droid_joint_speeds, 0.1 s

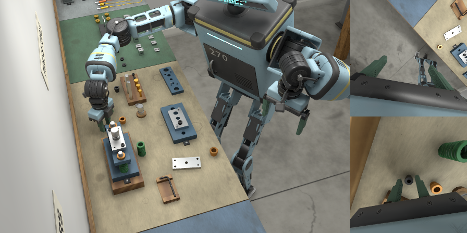R joints 106 33 -97 69 -90 80 -69, 602 -256 909, 0 0 -100, -97 -26 0, 34. L joints 146 72 -93 109 112 -115 42, 376 398 1205, 0 0 -100, 0 -100 0, 110. Torso joints 458. Base. Camera 1163 718 2060, -49 -49 -72, -68 74 -4

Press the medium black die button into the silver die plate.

[0.00, 0.00, 0.00, 0.00, 0.00, 0.00, 0.00, 0.69, 0.00, 0.00, 0.00, 0.00, 0.00, 0.00, 0.00, 0.00, 0.000, 0.000, 0.000, 0.00]
